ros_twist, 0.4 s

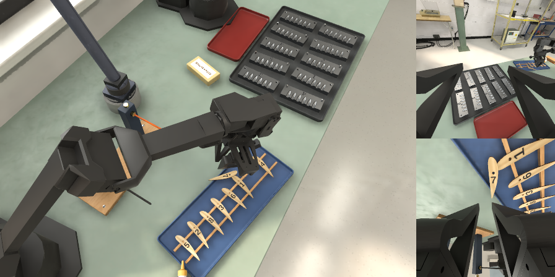R 344 -102 68, -33 -28 -90, 64 -77 0, 18. L 269 492 334, 79 -52 -31, -53 -84 6, 66. Camera 448 -393 714, -21 46 -87, 91 41 0

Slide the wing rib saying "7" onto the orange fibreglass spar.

right_twist: {linear: {x: -0.011, y: -0.016, z: -0.026}, angular: {x: -0.04, y: 0.00, z: -0.06}}
right_gripper: {position: 0.013}
left_twist: {linear: {x: 0.000, y: 0.000, z: 0.000}, angular: {x: 0.00, y: 0.00, z: 0.00}}
left_gripper: {position: 0.066}
